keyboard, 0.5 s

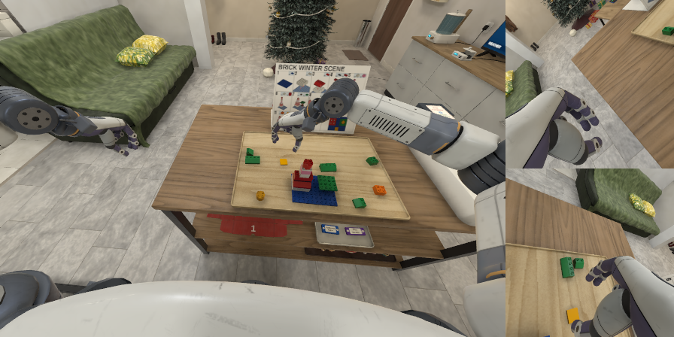R 115 403 433, 1 100 -1, -77 1 64, 63, tips 15 11 125, 23 88 126, 6 89 125, -10 40 65, -21 39 59. L -391 375 379, 0 100 0, -26 0 -97, 16, tips 15 -31 124, 24 -62 126, 6 -62 125, -10 -40 66, -22 -39 60. Base. Head 5 51. Camera 1364, 0 78 63, 100 0 0

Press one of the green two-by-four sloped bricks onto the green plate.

R> a82 f72 w39 q27 z7 thumb -1 -6 0 index 1 2 0 middle 0 1 0 ring 0 0 1 L> x1
